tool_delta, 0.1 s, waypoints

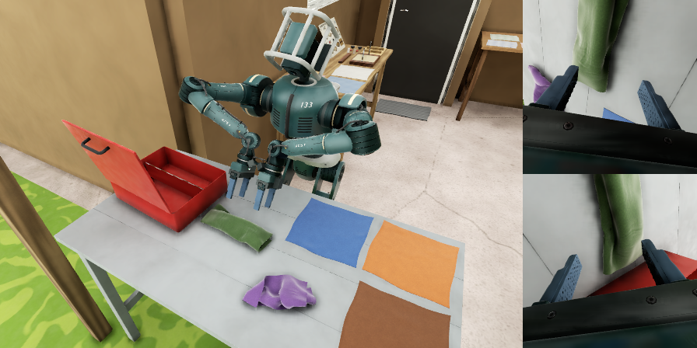R -112 748 865, -30 84 -45, -45 -54 -71, 77. L -12 750 804, -29 84 -45, 45 54 71, 76. Base. Camera 833, -1 60 80, 100 2 0

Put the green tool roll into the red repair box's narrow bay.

R504518500526501500504 L503483499474500500505 B500500500
